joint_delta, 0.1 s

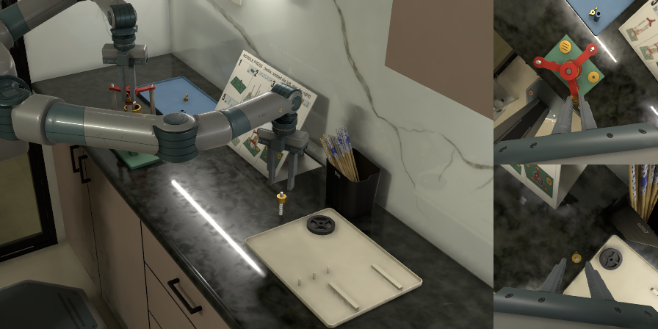R joints 91 53 -91 65 91 -90 -18, 696 -520 115, 0 1 -100, 50 -87 -1, 47. L joints 108 17 -92 114 -73 86 -28, 468 -8 222, -1 0 -100, 83 -56 -1, 16. Torso joints 669. Base. Camera -241 -1807 1140, 46 72 -52, 85 -53 1

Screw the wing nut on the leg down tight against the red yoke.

L499500501499500502489515 B500500500
